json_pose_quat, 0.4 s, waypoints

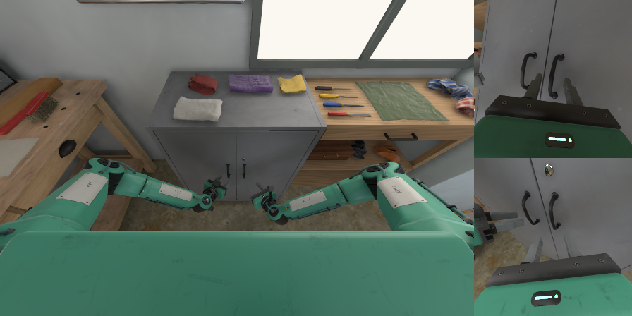R 477 -86 593, 80 42 -43, 46 -89 0, 45. L 530 69 571, 79 -43 -43, 48 88 -1, 46. Base. Head 0 55. Camera 127 0 1358, 57 0 -82, 0 -100 0
{"right": {"position": [0.477, -0.086, 0.593], "rotation": [0.126, -0.820, -0.203, -0.520], "gripper": 0.045}, "left": {"position": [0.530, 0.069, 0.571], "rotation": [0.519, 0.206, 0.819, -0.134], "gripper": 0.046}, "base": [0.000, 0.000, 0.000], "head": [0.001, 0.959]}

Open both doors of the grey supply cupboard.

{"right": {"position": [0.484, -0.083, 0.591], "gripper": 0.042}, "left": {"position": [0.533, 0.068, 0.571], "gripper": 0.042}}
